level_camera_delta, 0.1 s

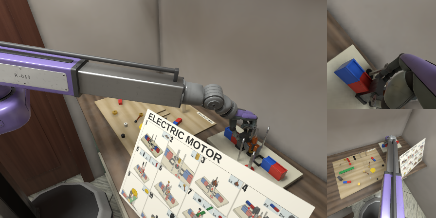R 290 504 548, 25 94 -24, 88 -12 47, 30, tips 16 21 122, 24 66 123, 7 66 123, -8 29 64, -17 31 57. Base. Camera 584, -2 57 82, 100 3 0

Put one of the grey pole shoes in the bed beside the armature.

R500500499505498503485t504532488i497483495m499486494r500500499l501499501 B500500500
